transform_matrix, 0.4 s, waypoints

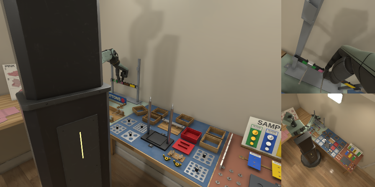R 434 -617 163, 1 1 -100, 5 -100 -1, 0, tips 19 42 149, 22 68 151, 8 55 76, -13 52 68. Base. Camera -619 157 552, 67 -65 -36, -68 -73 4
matrix: 0.999 0.049 0.007 0.434 0.049 -0.999 0.015 -0.617 0.008 -0.014 -1.000 0.163; gripper: 0.000; thumb: 0.019 0.042 0.149; index: 0.022 0.068 0.151; middle: 0.008 0.055 0.076; ring: -0.013 0.052 0.068
base: 0.000 0.000 0.000

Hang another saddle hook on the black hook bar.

matrix: 0.999 0.049 0.007 0.434 0.049 -0.999 0.015 -0.617 0.008 -0.015 -1.000 0.163; gripper: 0.002; thumb: 0.019 0.040 0.149; index: 0.022 0.069 0.151; middle: 0.008 0.054 0.077
